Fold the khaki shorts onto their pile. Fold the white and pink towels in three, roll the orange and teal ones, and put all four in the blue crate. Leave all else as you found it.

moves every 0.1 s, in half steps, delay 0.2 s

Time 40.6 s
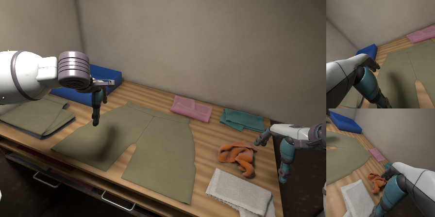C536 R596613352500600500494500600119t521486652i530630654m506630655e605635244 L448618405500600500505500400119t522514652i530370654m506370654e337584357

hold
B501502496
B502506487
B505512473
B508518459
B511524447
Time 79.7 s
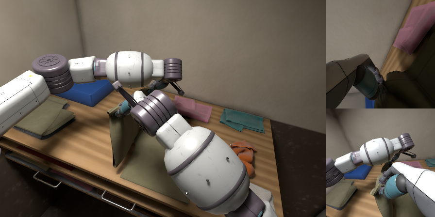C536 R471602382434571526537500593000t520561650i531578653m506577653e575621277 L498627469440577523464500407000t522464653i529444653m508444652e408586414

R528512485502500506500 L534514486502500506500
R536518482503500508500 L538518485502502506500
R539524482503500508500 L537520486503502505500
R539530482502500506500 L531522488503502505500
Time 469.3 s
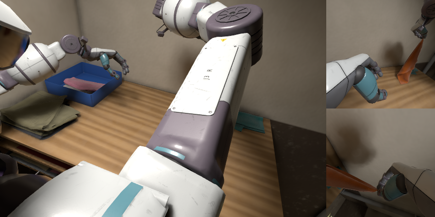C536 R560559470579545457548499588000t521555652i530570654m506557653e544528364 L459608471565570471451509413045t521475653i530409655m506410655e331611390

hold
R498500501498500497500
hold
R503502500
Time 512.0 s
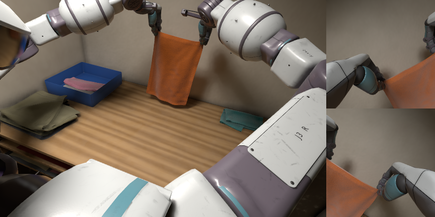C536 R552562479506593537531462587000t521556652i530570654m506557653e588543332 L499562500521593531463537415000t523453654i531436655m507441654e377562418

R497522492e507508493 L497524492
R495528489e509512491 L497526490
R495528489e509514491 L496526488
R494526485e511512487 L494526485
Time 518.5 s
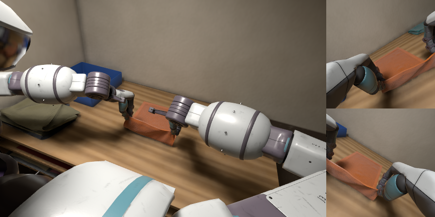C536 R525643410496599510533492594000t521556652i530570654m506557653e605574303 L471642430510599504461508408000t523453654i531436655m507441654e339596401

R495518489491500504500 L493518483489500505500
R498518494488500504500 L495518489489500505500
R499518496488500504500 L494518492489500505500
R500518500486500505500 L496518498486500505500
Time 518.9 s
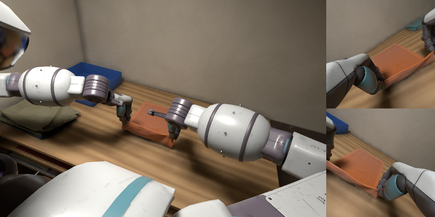C536 R524646407494600505533497594000t521556652i530570654m506557653e605575304 L469646425507600499461502408000t523453654i531436655m507441654e338596400

R500520503485500506500e494494516 L498518501485500506500
R502522506480500507500e493492522 L501520504481500508500
R503522510479500508500e490494524 L499522506478500511500
R503522515479500508500 L500522510477500509500
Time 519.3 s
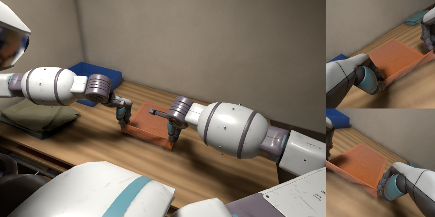C536 R523650406491599495533508594000t521556652i530570654m506557653e604575306 L468650424503599490461492408000t523453654i531436655m507441653e339597400

R504518517480500507500 L501520512480500507500
R506522518480500507500 L503524515483500507500
R508520521483500507500 L504522519484500509500
R508518526485500506500 L506518523484500509500
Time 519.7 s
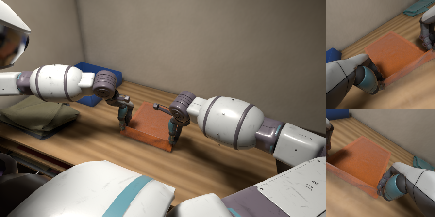C536 R524655408486597479532524592000t521556652i530570654m506557653e602574311 L468654425497597475462476411000t523453654i531436655m507441653e343597402

R507518524486500505500 L509518523485500506500
R507516520489500505500 L508516521488500504500e523498511
R504512517491500504500 L506512518491500504500
R504508512494500502500e492498516 L504508512493500505500
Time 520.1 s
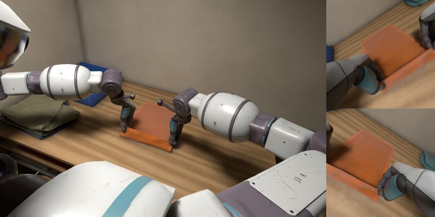C536 R525659412482593468531537588000t521556652i530570654m506557653e599576317 L469658429492593464463463415000t523453654i531436655m507441653e349598405

R504504509496500501500 L503504508
hold
L500502500
hold
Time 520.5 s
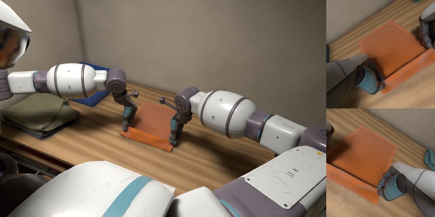C536 R526661415480590463530542586000t521556652i530570654m506557653e597576321 L470660432489590459464458417000t523453654i531436655m507441653e352597406

hold
R501500502t504529486m501492496 L500500503t503464484i497526488
R501500504502500499500t503517492i499487494m500501498 L501500504502500499500t502475489i498515493m499501497
R502500506504500499500t501493499i500503498m499516501 L502498506503500498500t500498497i499495499m498486501
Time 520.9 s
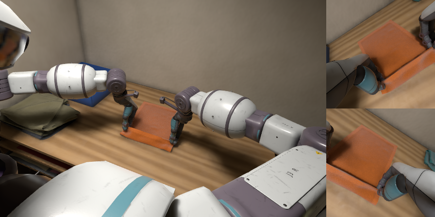C536 R526661415480590462530542586000t521556652i530570654m506557653e597576321 L470661432489591459464458417000t523453654i531436655m507441653e352598406

R503500508506500498500t500480501i500514500m499521501 L503498508505500497500t499514499i499482500m499481501
R505498507506500498500t501476502i500515501 L503498508505500497500t499518500i500480499m499475502
R502498506506500498500t500476502i500513501m500516501 L503498508506500498500t500520501i500481499m500482501
R502498506506500498500t500488501i500505501 L502498506506500498500t500508500i500492499m500491500
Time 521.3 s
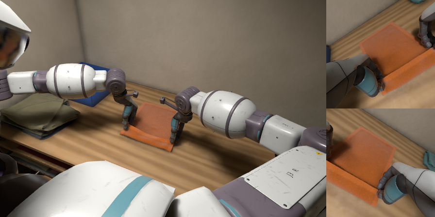C536 R526661416480592465530539587009t522546652i530578654m506573654e597576321 L470660433491592461463461416010t522457652i530426655m506427654e352598406

R502500506506500498500t499496500 L503498505506500498500t500502500i500499500
R502500506506500498500i500499500 L503500505505500497500
R502498503506500498500 L502498503505500497500
R502498503506502498500 L501498504506500498500t500499500
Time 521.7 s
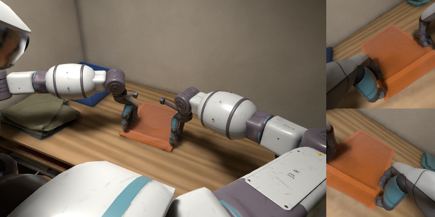C536 R527660418482593469531535588035t521530653i530586655m506585654e597576320 L471660435492593465463465414036t522470653i530414654m506414654e352598406

R502498503506500498500 L501498504508500497500
R500500503505500497500
R500500503505500497500 L500500503505500497500
R501498502506500498500 L500498503506500498500
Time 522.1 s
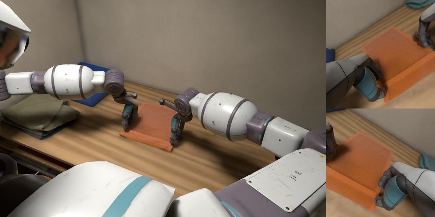C536 R527660419483595473531531590034t521530653i530585654m506585654e598577319 L472660436494595469462469413034t522470653i530415655m506414654e351598405

R502500499504500499500
R502500499
R500500500
hold
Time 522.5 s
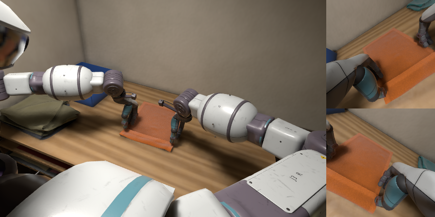C536 R527660419484596476532528591034t521530653i530585654m506585654e598577318 L472660436495596472462472412034t522469653i530415655m506414654e350598405

hold
R496498498502498499500t500503500i500498500m500498500 L499500496502500499500t500498500i500503500m500503500
R490496493503496498500t501506499i500497499m500499500 L498498494503502498500m500501500
R482494486508492497500t500500501i500499500 L496496488508502497500t501489498i500508498m500504499
R476492480513490494500t500501500i500499500e506494488 L494494482512502496500t500499500i500501500m500501500
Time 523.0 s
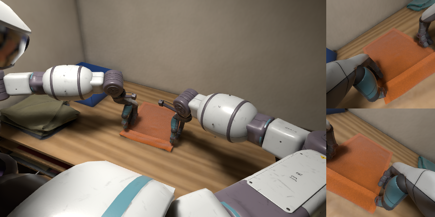C536 R527660419485596477531527591034t521531653i530585654m506585654e598577318 L472660436495596472462473412034t522469653i530415655m506415654e349598405

R471492476517488493500t501509498i500494499m500497499e508496487 L494494475518504494500t500496499i500504499m500502499
R467492474519488492500t500501500i500500501m500500501 L493494473520504493500t500491498i500506499m500504499
R466498473521490492500t500503500i500499500m500499500 L494500470521504492500t500501500i500499500m500499500
R469498478526494492500t499495502i500503501m500500501 L499498471526504492500t499505501i500495501m500499501
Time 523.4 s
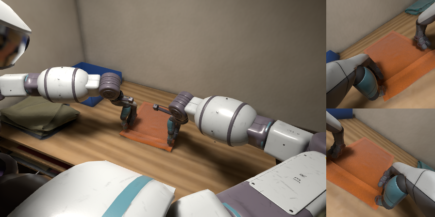C536 R523658416490598484526518595028t522534653i530582654m506584654e599576316 L471658433498598481459482410025t522464652i530420654m506417654e345598403

R472504478529498492500t500497501 L503504466529502489500t499508502e478512483
R474506477529498492500 L507506465528502488500i500497501
R481506479523498494500 L506506471522502489500
R486510483517500496500t500499500 L504510478517502493500
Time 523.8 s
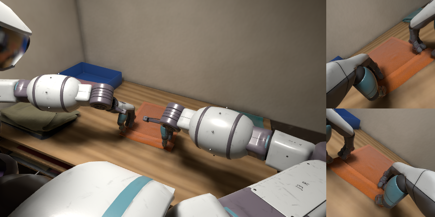C536 R517658411496600502522499598028t521535653i530582655m506583655e601580312 L471659427504600499457501410027t521465652i530418654m506417654e340601400

R493516490510500497500 L501514487509500496500
R495522493e498512497 L499520491503500498500
R498518497502500499500e498504501 L498518497502500499500
R499510498 L499512498
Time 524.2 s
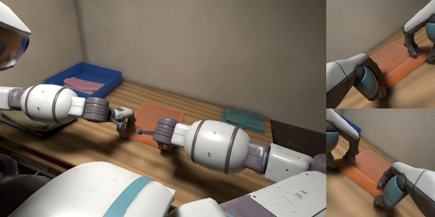C536 R513660408500599515521485597029t522533654i530582655m506583655e601586309 L472660423510599512456515411029t521467653i530417655m506417654e338605397

R500508497 L499508498
hold
R500500500
hold
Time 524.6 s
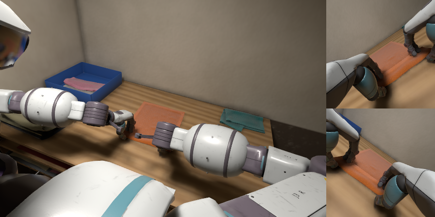C536 R513662408500599516521484597029t522533654i530582655m506583655e601586309 L472663422510599512456516411029t521467653i530417655m506417654e338606396

hold
R500502500 L500502500
R500504500 L500504500
R500508500 L500508500
R500510500 L501508502
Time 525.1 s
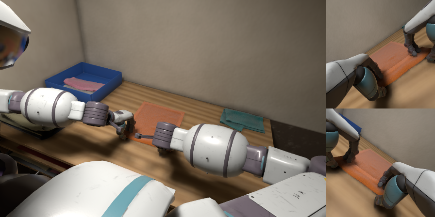C536 R513663408500599516521484597029t522533654i530582655m506583655e601586309 L472663422510599512456516411029t521467653i530417655m506417654e338606396

R500508500 L500508500
L500506500
R501508502
hold
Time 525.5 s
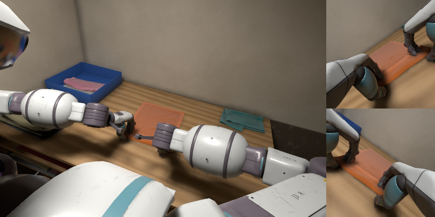C536 R513663408500599516521484597029t521533653i530583655m506583655e601587309 L472664422510599512456516411029t521467653i530417655m506417654e338607396

Rm499500500
Rt500499500
Rt500502500i500498500m500498500 Lt500499501i500502500m500501501
R502504503500500500500t500505500i500495500m500495500 L501502504t500496501i500506500m500505501
R503502505 L502502506498500501500m500505500
R504502509498500501500t500505500i500494500m500495500 L501502509t500494500i500506500m500506500
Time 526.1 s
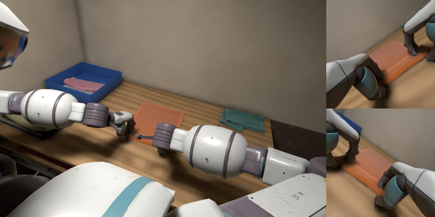C536 R513664408500599515521485597028t521534653i530582655m506582655e601587309 L472664422510599512456516411027t521466653i530418655m506417655e338607396

R504500509t500504500i500494500m500495500 L501500509498500501500t500494499i500506499m500507499
R503500508497500500500t500504500i500495500m500495500 L503500508498500501500t500494500i500506500
R503498505t500504500i500494500m500495500 L502498506498500501500t500495500i500506500m500506500
R503498505498500501500t500505500i500494500m500495500 L502498506498500501500t500495500i500505500m500505500
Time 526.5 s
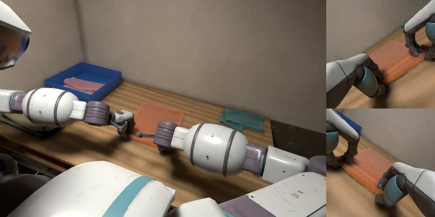C536 R514664409499599515521486597016t521539653i530575655m506576654e601587309 L472664423510599511456514411016t521461654i530425655m506424655e338607396

R502500506498500501500t500505500i500494500m500495500 L502500506497500502500t500494500i500507500m500505500
R502500506t500505500i500493500m500495500 L503500505t500494500i500506500m500506500
R502500506497500500500t499506500i500493500m500494500 L502498506498500501500t500494500i500507500m500506500
R502498503496500501500t499506500i500493499m500494500 L501498504497500500500t500492499i500508499m500506500
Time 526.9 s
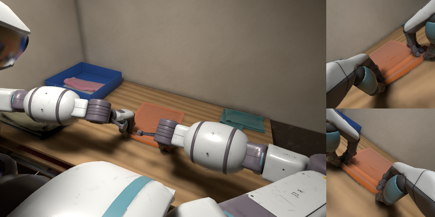C536 R514663410499599513521487597006t522543654i530569655m506571655e601586310 L472664425509599510456512411004t521455654i530431655m506430655e339606397

R502498503t499508499m500494499 Lt500495498m500506499
R501498502t499505499i500495499m500498499 L501498502498500501500t501486496i499509497m500504498
Rt501519494i499488496m501493497 Lt502472490i498517493m501508495
Rt502531488i498480492m501489495 Lt504459484i498524489m501511494
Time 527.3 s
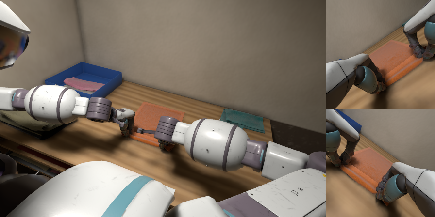C536 R514663411499599511521489597000t522545655i530564655m505566656e601585311 L473663425508599508456511411000t522456655i531435656m506436655e340606397

Rt504540482i498474488m501486493 Lt505457481i498526488m501511494
Lt505457481
Ri496480490 Lm501511494
hold
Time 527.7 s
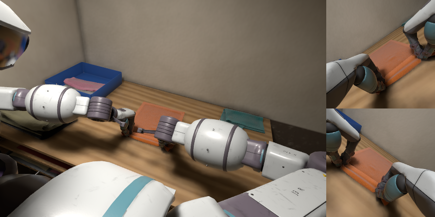C536 R514662411499599511521489597000t521550654i531558653m505565655e600585311 L473663425508599508456510411000t521454655i530435656m506437654e340605398

hold
R501498502498502501500 L500498500498500501500
R502496503496502501500 L500494503497500502500
R505490507491500501500 L503490508492500503500
R504488509487500502500e499474516 L504486512489500505500
R505484514485500503500e497470520 L505482514486498508500e515476518
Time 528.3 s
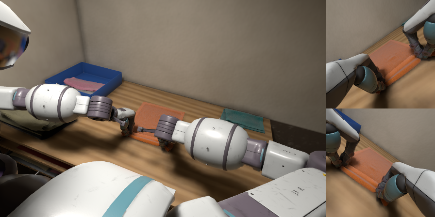C536 R514662411498599510521491597000t520550654i530559654m504564655e600585311 L473662425507600507456509411000t522454655i531435656m506437654e340605398

R507482517483500504500e495472521 L503482515483498507500
R507482517482502506500e494474519 L506480518483500507500
R506484518482502506500e492478520 L506484518483500507500
R507484520483502507500e491478521 L507484520482498506500
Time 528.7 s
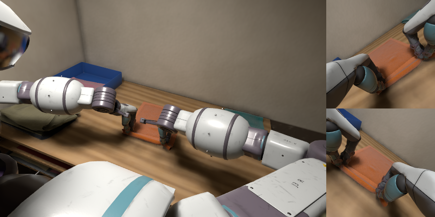C536 R515659413496600500521501598000t520550654i530559654m504564655e600579315 L474659428503600497457499410000t522454655i531435656m506437654e343601401

R508490521481504508500 L507490520480496507500
R509492523481504508500 L507492524480496507500
R510492525481504508500 L507494524482496506500
R510496525483504507500 L507498524481496504500
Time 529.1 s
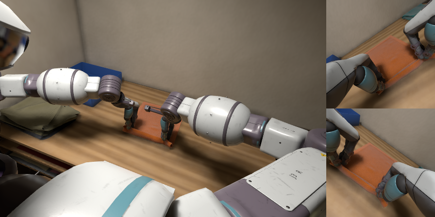C536 R516656416491599487523515596000t520550654i530559654m504564655e598575319 L475656431499599484458485410000t522454655i531435656m506437654e348598404

R509502523483504507500 L506504523482496506500
R509508523483504507500 L507506524482496506500
R509510523481504508500 L509508523482496506500
R511512522481504508500 L507510524482496506500
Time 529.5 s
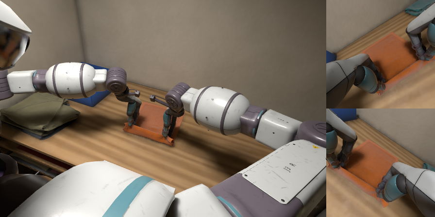C536 R518655421485595474524529593000t520550654i530559654m504564655e595574324 L476656435496595470462471412000t522454655i531435656m506438654e353597407

R509512523483504507500 L508512521482496506500
R509514520483504507500 L505514521482496506500
R508514519483504507500e479504529 L507516520482496506500
R507516517485504506500 L504516519483496504500e527500508
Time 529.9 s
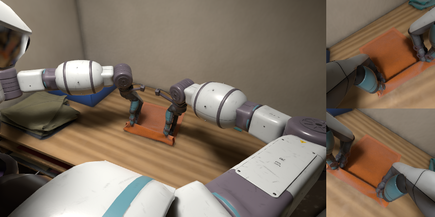C536 R519657425478590462525543587000t520550654i530559654m504564655e591576330 L478658440493590457466458416000t522454655i531435656m506438654e360598409

R506514515486504505500 L503514515485496503500
R504512509491502504500 L503510510490498503500
R502508503494502502500 L501508504
L501502502498500501500
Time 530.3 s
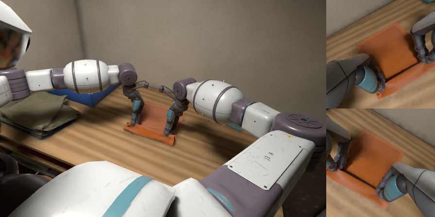C536 R520660428473584453525553581000t520550654i530558654m504564655e587577335 L479660443492584447469447421000t521454655i531435656m506438654e366598411

L500500500
hold
hold
hold
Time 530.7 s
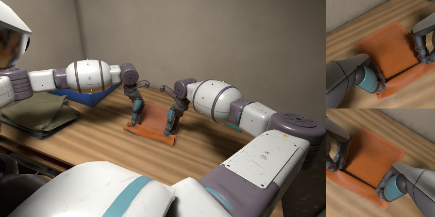C536 R521661429472582450525556579000t520550654i530558654m504564655e586578336 L479661444491582444470444423000t521454655i531435656m506438654e368599411

hold
hold
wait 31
R499502498504498499500t505535484i498480490m503488494 L498500497504500499500t504460482i497526488
R499504496508498497500t504521491i499492496m502497497 L498502494508502497500t503474489i498512495m500501497
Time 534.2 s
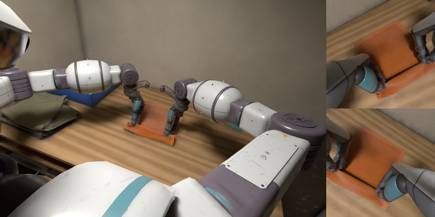C536 R521661429472582451525556579000t520550654i530558654m504564655e586578336 L479661444491582444470444423000t521454655i531435656m506438654e368599411

R499502496511498495500t502498497i500512500m501512499 L499502496510502497500t501499497i499493499m500487500
R499500498513498494500t500483500i500522502m500521501 L499500498512502496500t500514498i499481499m500478501
R500500500514496492500t500477501i501524501m500520500 L500500500517504496500t500518499i499480500m500479501
R500502500517496493500t500481501i499520500 L500502500518504494500t500519500i500482499
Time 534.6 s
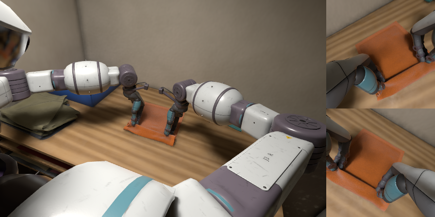C536 R521661429475586455525550583000t520550652i531564654m506570654e587578335 L479662443492586449469449420001t521453653i530432655m506431653e366599410

R498502501517496493500t500492500i499508499m500506500 L502502499518504494500t500508501i500494500m500496500
R498504501517496493500t500499500i499502500 L503502500518504494500t500501500
R498504501517496493500 L501504502518504494500
R501504502517496493500t500501500 L500504503518504494500i500501500
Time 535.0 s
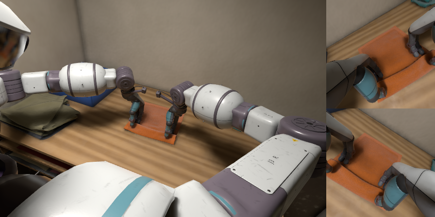C536 R521662429481592465525539589035t521530653i530586654m506585654e590577332 L479662443494592461465461415037t521471653i530413655m506414654e362599409

R501504502517496493500m500502501e510496486 L501502502518504494500
R500502500517496493500 L501500502518504494500
R501502502517496493500 L501500502517504496500m501499501
R501504502515498494500 L500504503515502497500e488498496
